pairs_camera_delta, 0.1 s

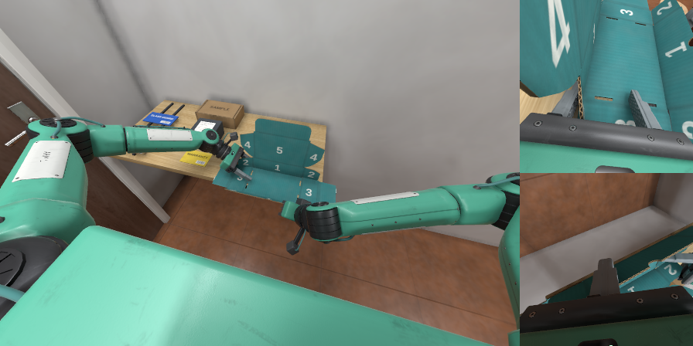R 91 130 614, -26 9 96, -90 -38 -21, 0. L -35 -9 740, 78 54 31, -28 75 -60, 70. Base. Head 15 51. Camera 587, 0 -63 -78

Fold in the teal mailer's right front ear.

R: position x=+44 y=+16 z=+0 rotation rx=-1.1 ry=-5.1 rz=+1.6 | L: position x=-1 y=+11 z=+7 rotation rx=+1.2 ry=-0.3 rz=+1.1 grip=-1 | base forward=+0 left=+0 turn_left=+0.0
